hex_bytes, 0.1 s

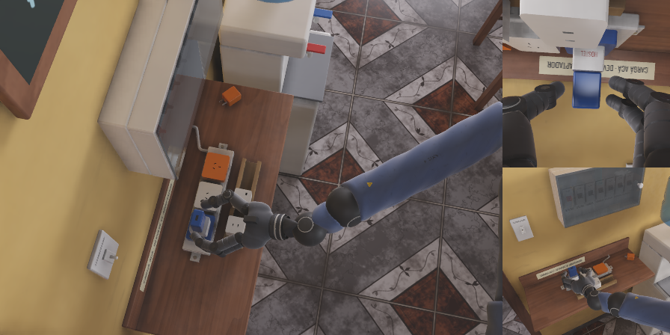R -123 1226 330, -92 35 16, -18 -1 -98, 63, tips 0 -44 177, 15 42 178, -15 42 178. Base. Camera 2210, -1 93 36, 100 1 0

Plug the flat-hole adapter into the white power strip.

7A47FE78B800800800957800800800800800800800800800800800800
